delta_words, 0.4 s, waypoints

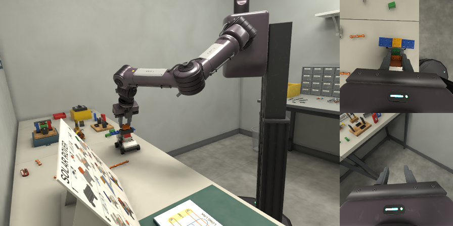R 51 265 1564, -74 64 18, 24 0 97, 42. L -239 301 1003, -24 88 42, 87 0 49, 30. Base. Camera 1233, -1 25 97, 100 6 0

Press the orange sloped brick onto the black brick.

R up 1 near 1 tipaway 0 L right 4 down 7 near 5 tipaway 6 tipleft 4 close 30 B500500500
